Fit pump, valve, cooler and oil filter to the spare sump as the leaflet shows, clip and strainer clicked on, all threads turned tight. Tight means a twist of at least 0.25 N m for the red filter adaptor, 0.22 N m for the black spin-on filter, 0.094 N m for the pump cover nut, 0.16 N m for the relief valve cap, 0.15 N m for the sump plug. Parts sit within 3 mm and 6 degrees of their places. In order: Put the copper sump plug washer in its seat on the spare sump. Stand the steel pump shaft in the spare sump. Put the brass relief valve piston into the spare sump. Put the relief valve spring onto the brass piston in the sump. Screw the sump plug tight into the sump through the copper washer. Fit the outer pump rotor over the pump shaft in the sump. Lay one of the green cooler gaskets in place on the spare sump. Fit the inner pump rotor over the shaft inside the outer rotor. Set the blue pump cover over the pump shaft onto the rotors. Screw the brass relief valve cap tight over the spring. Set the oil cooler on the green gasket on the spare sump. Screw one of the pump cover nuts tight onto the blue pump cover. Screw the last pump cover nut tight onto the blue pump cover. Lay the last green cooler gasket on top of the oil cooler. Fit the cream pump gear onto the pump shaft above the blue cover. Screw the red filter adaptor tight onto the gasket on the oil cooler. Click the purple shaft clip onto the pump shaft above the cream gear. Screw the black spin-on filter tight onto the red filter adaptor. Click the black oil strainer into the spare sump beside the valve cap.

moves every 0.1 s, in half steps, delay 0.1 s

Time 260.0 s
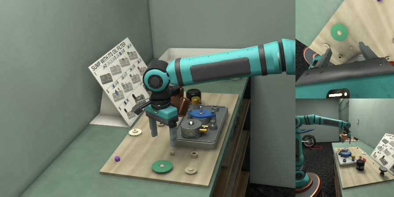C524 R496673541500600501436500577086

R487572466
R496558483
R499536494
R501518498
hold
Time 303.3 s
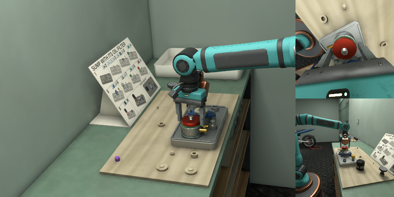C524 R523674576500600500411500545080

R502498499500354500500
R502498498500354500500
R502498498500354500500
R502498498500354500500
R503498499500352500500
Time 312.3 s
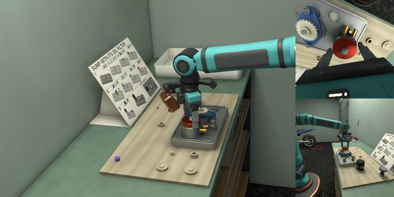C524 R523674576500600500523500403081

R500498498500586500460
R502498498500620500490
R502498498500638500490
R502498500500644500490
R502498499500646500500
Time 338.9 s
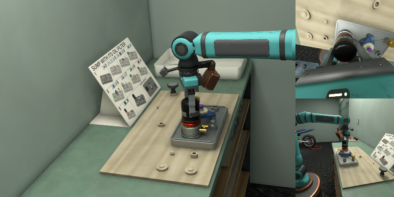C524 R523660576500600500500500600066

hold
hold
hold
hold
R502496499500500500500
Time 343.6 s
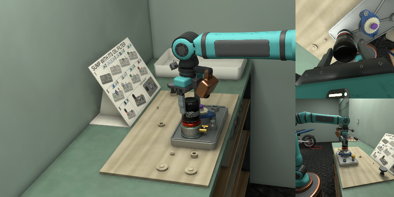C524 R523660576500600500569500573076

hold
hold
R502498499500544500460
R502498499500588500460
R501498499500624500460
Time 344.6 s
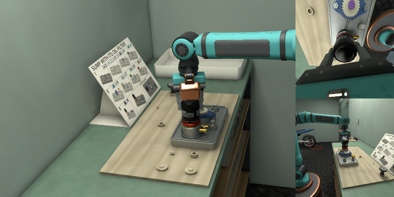C524 R523660576500600500599500485066

R501498498500646500500
R501498497500648500500
R502498499500648500500
R501498499500648500500
R501498498500646500500
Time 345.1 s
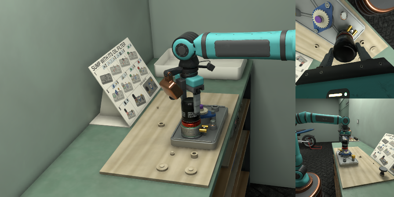C524 R523660576500600500542500409066

R501498498500646500500
R500498498500646500500
R500498500500646500500
R500498500500646500500
R500498500500648500500
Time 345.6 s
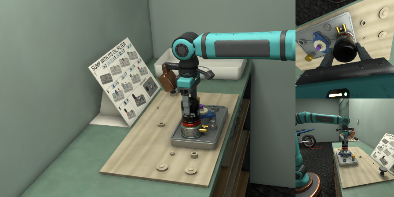C524 R523660576500600500458500409066

R500498500500648500500
R500498500500648500500
R500498500499646502500
R500498500499646502500
R500498500500646502500
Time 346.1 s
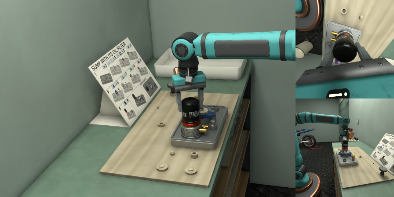C524 R523660576500600500400500494066

R500498500500646500500
R502498500500646500500
R502498499501648502500
R502498499501648502500
R503498500500648500500
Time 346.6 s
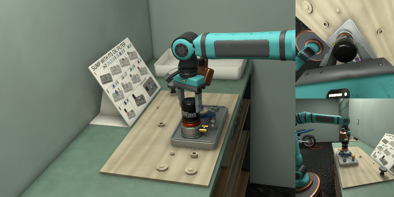C524 R523660576500600500439500579066

R502498501500646500500
R502498501500640500500
R502498500500602500500
R502498500500562500500
hold
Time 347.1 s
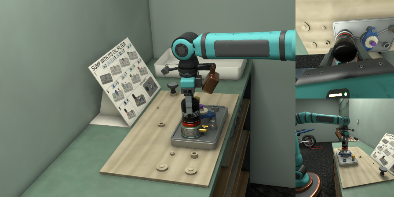C524 R523660576500600500522500598066

hold
hold
hold
R502498499500456500510
R502498499500412500500
R502498499500374500500
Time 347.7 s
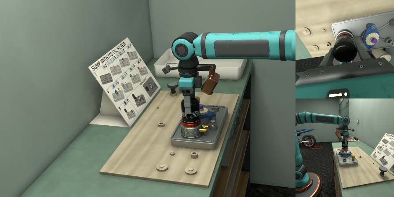C524 R523660576500600500526500597074

R502498498502360500500
R502498498502356500500
R502498499502354500500
R503498499500354500500
R501498498500354500500
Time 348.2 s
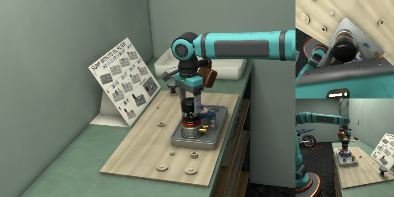C524 R523661576500600500442500581076

R501498499500354500500
R501498497500352500500
R501498497500352500500
R502498498500352500500
R502498498500354502500
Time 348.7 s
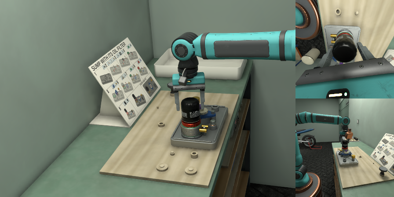C524 R523661576500600500400500497076

R502498498500354502500
R503496499499354502500
R503496500500352500500
R501498499500352500500
R502498499500352500500
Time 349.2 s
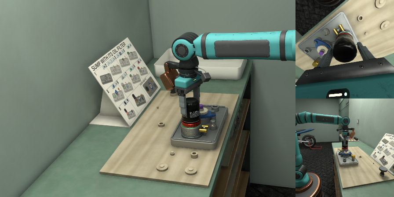C524 R523661576500600500446500416076

R502498499500354500500
R502498500500354500500
R502498500500354500500
R502498498500354500500
R501498498500352500500
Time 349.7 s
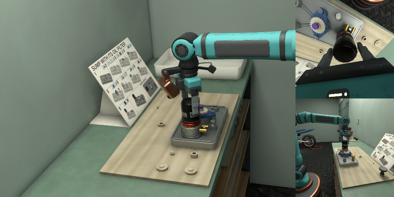C524 R523661576500600500540500408076

R501498498500352500500
R501498499500352500500
R502498499500354500500
R502496499500354500500
R502496500500354500500
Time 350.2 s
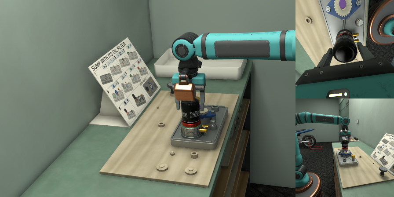C524 R523661576500600500598500482076

R502496498500354500500
R502498498500360500500
R501498498500396500500
hold
R501498499501474499500
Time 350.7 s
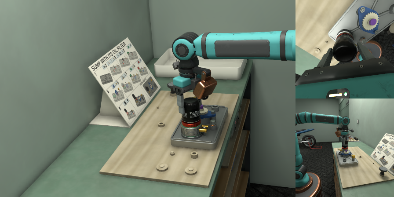C524 R523660576500600500573500568076

hold
hold
R502498499500500500500
R502498499500508500460
R502498499500544500460
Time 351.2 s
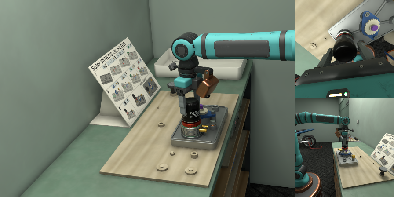C524 R523661576500600500565500576076

R502498499500586500460
R501498499500620500490
R501498498500638500490
R501498498500644500490
R501498498500646500500
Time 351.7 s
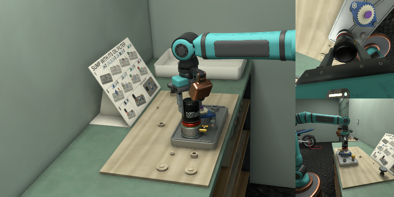C524 R523661576500600500591500542066

R502498498500646500500
R502498498500646500500
R501498498500648500500
R501498497500648500500
R502498499500648500500
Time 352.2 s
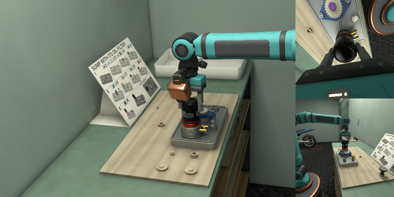C524 R523661576500600500581500441066

R501498499500646500500
R501498498500646500500
R501498498500646500500
R500498498500648500500
R500498500500648500500
